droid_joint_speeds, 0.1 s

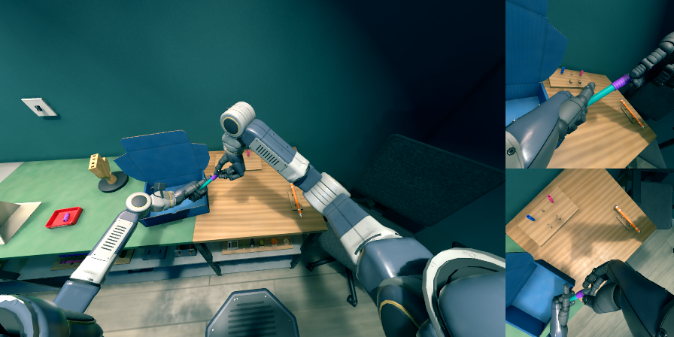R joints 0 64 -48 78 52 -108 141, 501 75 1037, -2 74 -68, 15 -67 -73, 6, tips 13 37 125, 25 62 126, 6 55 125, -10 42 56, -22 42 51. L joints 74 40 -89 86 99 -52 3, 479 121 919, -19 -85 -48, -98 17 7, 0, tips 63 -97 79, 23 -46 57, 6 -44 52, -12 -42 47, -28 -38 48. Torso joints 623. Base. Head -5 48. Camera 113 -6 1483, 67 -6 -74, -9 -100 0

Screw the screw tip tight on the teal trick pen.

[0.24, 0.00, -0.33, 0.32, -0.01, 0.32, -0.27, 0.87, 0.004, -0.018, 0.002, 0.000, 0.014, 0.002, 0.000, 0.021, 0.000, 0.000, 0.000, 0.000, 0.000, 0.000, 0.000, 0.00, 0.01, 0.00, 0.02, -0.01, 0.00, 0.03, 1.00, 0.000, 0.000, 0.000, 0.000, 0.000, 0.000, 0.000, 0.000, 0.000, 0.000, 0.000, 0.000, 0.000, 0.000, 0.000, -0.008, 0.000, 0.000, 0.00, 0.00, 0.00]
